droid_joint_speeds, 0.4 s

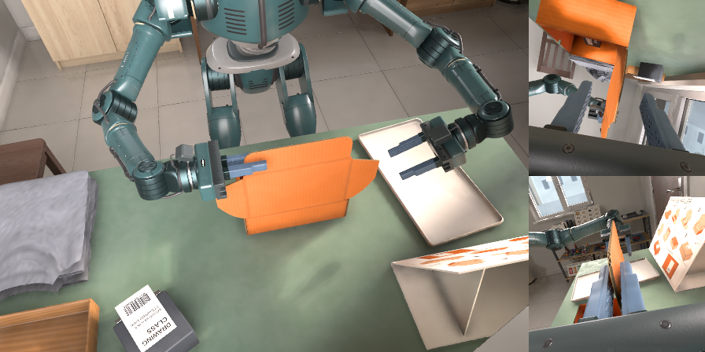R joints 57 34 -44 72 140 -68 105, 559 -81 1005, 0 100 0, 100 0 -1, 10. L joints 54 45 -41 65 123 -86 -78, 544 229 904, 1 -91 -42, 100 2 -2, 55. Torso joints 307. Base. Camera 1078 -139 1617, -62 8 -78, 18 98 -5

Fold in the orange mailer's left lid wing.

[0.00, 0.00, 0.00, 0.00, 0.00, 0.00, 0.00, 1.00, 0.46, -0.56, -0.21, -0.94, -0.14, -0.11, -0.27, 0.50, 0.001, 0.000, 0.000, 0.000]
